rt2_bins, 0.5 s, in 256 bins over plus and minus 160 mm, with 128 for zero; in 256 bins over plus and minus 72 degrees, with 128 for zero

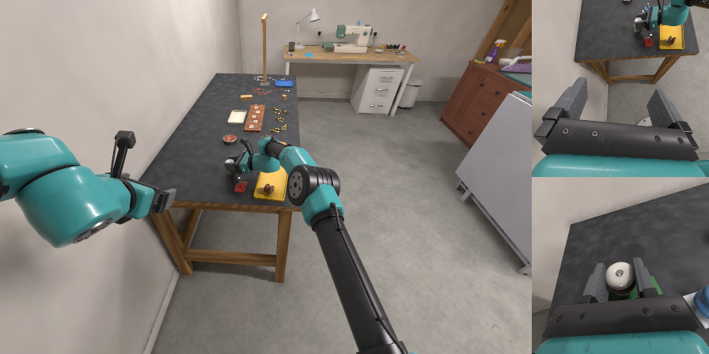R 865 99 76, 33 91 -24, 94 -34 0, 39. L 416 225 363, 79 -3 -61, -25 -93 -27, 94. Camera 54 -6 708, 74 -5 -67, -7 -100 0

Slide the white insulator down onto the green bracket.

0 128 127 119 128 128 128 255 128 128 128 128 128 128 0
